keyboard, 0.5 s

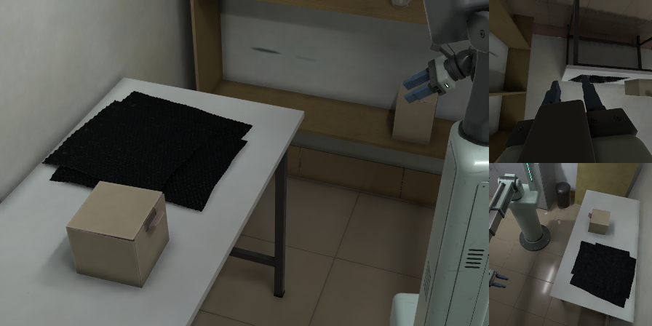R 434 1055 1682, -77 61 19, -9 18 -98, 43. Camera 1922, -1 61 79, 100 2 0

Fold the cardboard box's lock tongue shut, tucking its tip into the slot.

> a88 r19 s81 i6 q8 l5 x29
